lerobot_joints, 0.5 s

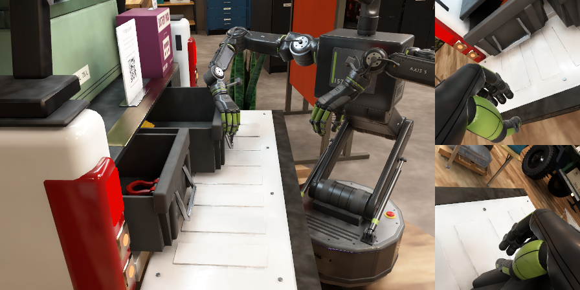R joints 45 94 -63 114 130 -43 -74, 367 -332 136, 16 12 -98, 37 91 17, 11, tips 14 30 125, 21 56 125, 4 56 126, -13 56 121, -25 62 110. L joints 96 42 -82 121 78 -68 38, 422 53 265, 0 0 -100, -71 70 0, 30, tips 15 -24 124, 21 -69 125, 4 -68 125, -13 -70 122, -28 -72 109. Torso joints 176. Camera 1389 429 721, -69 -56 -45, -62 78 -3
{"right_j1.pos": 45.4, "right_j2.pos": 94.3, "right_j3.pos": -62.5, "right_j4.pos": 113.5, "right_j5.pos": 130.1, "right_j6.pos": -43.4, "right_j7.pos": -73.8, "right_grip.pos": 11, "right_thumb_x.pos": 13.9, "right_thumb_y.pos": 30.4, "right_thumb_z.pos": 125.4, "right_index_x.pos": 20.6, "right_index_y.pos": 56.3, "right_index_z.pos": 125.0, "right_middle_x.pos": 4.0, "right_middle_y.pos": 55.8, "right_middle_z.pos": 125.6, "right_ring_x.pos": -12.9, "right_ring_y.pos": 56.4, "right_ring_z.pos": 121.2, "right_little_x.pos": -25.5, "right_little_y.pos": 61.8, "right_little_z.pos": 109.8, "left_j1.pos": 95.8, "left_j2.pos": 42.3, "left_j3.pos": -81.6, "left_j4.pos": 120.8, "left_j5.pos": 78.3, "left_j6.pos": -67.9, "left_j7.pos": 37.5, "left_grip.pos": 31, "left_thumb_x.pos": 15.0, "left_thumb_y.pos": -24.0, "left_thumb_z.pos": 123.9, "left_index_x.pos": 20.6, "left_index_y.pos": -68.7, "left_index_z.pos": 124.8, "left_middle_x.pos": 3.8, "left_middle_y.pos": -68.4, "left_middle_z.pos": 124.9, "left_ring_x.pos": -12.5, "left_ring_y.pos": -69.9, "left_ring_z.pos": 122.1, "left_little_x.pos": -27.8, "left_little_y.pos": -71.7, "left_little_z.pos": 109.1, "t1.pos": 175.6}

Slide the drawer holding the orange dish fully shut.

{"right_j1.pos": 48.9, "right_j2.pos": 97.3, "right_j3.pos": -70.9, "right_j4.pos": 103.7, "right_j5.pos": 143.1, "right_j6.pos": -32.3, "right_j7.pos": -77.4, "right_grip.pos": 0, "right_thumb_x.pos": 16.8, "right_thumb_y.pos": 54.0, "right_thumb_z.pos": 118.2, "right_index_x.pos": 20.6, "right_index_y.pos": 48.7, "right_index_z.pos": 121.9, "right_middle_x.pos": 4.0, "right_middle_y.pos": 51.8, "right_middle_z.pos": 123.1, "right_ring_x.pos": -13.0, "right_ring_y.pos": 56.3, "right_ring_z.pos": 121.2, "right_little_x.pos": -27.1, "right_little_y.pos": 61.4, "right_little_z.pos": 109.0, "left_j1.pos": 96.0, "left_j2.pos": 42.0, "left_j3.pos": -81.5, "left_j4.pos": 120.6, "left_j5.pos": 78.5, "left_j6.pos": -68.1, "left_j7.pos": 37.5, "left_grip.pos": 31, "left_thumb_x.pos": 15.0, "left_thumb_y.pos": -24.1, "left_thumb_z.pos": 123.9, "left_index_x.pos": 20.5, "left_index_y.pos": -68.8, "left_index_z.pos": 124.8, "left_middle_x.pos": 3.8, "left_middle_y.pos": -68.5, "left_middle_z.pos": 124.9, "left_ring_x.pos": -12.5, "left_ring_y.pos": -70.0, "left_ring_z.pos": 122.1, "left_little_x.pos": -28.8, "left_little_y.pos": -71.9, "left_little_z.pos": 109.1, "t1.pos": 174.1}
